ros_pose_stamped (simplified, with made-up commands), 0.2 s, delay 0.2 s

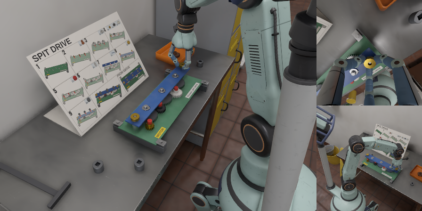R 345 -250 958, 0 0 -100, -95 -31 0, 22, tips 0 -19 146, 17 10 145, -16 9 146. Base. Camera 9 547 1499, 36 -65 -67, -87 -50 1
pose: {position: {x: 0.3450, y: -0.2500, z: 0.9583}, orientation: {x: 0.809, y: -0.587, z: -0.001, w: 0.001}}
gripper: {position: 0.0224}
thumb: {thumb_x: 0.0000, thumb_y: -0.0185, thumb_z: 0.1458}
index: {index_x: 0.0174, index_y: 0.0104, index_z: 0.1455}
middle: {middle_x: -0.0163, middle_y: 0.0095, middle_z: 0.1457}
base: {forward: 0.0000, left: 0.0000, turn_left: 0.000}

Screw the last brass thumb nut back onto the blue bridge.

pose: {position: {x: 0.3454, y: -0.2504, z: 0.9582}, orientation: {x: 0.670, y: -0.743, z: -0.004, w: 0.002}}
gripper: {position: 0.0245}
thumb: {thumb_x: 0.0000, thumb_y: -0.0206, thumb_z: 0.1459}
index: {index_x: 0.0195, index_y: 0.0120, index_z: 0.1456}
middle: {middle_x: -0.0186, middle_y: 0.0103, middle_z: 0.1460}
base: {forward: -0.0002, left: 0.0000, turn_left: 0.000}
